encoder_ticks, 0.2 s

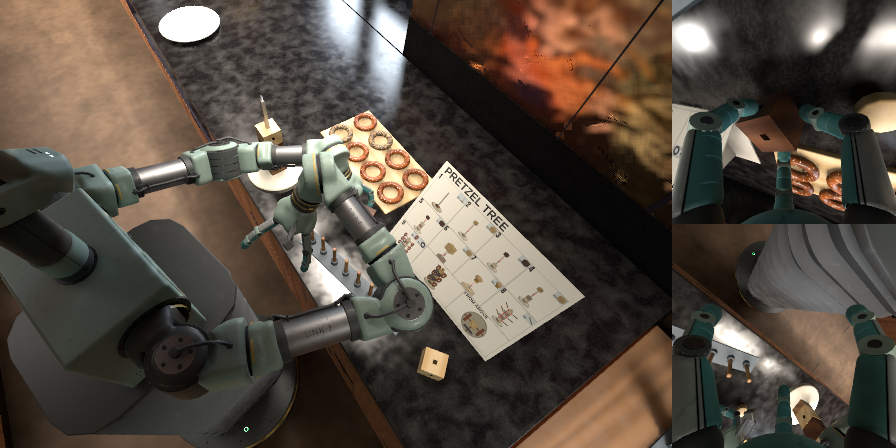R joints 86 36 -72 118 -100 118 135, 333 -103 1121, -39 21 -90, 2 98 22, 142, tips 0 -82 147, 71 41 147, -71 41 147. L joints 68 -4 -64 52 -141 91 123, 608 -114 936, 9 -37 -93, -20 91 -38, 58, tips 0 28 146, 36 -20 147, -36 -21 147. Torso joints 445. Base. Camera 130 -457 1888, 37 33 -87, 68 -74 1
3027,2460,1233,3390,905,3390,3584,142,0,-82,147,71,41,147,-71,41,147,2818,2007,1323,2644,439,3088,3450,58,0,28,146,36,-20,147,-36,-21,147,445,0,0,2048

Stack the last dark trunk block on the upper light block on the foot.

3027,2460,1233,3389,905,3390,3584,142,0,-82,147,71,41,147,-71,41,147,2818,2007,1323,2644,439,3089,3450,39,0,28,146,24,-14,147,-25,-14,147,445,0,0,2048
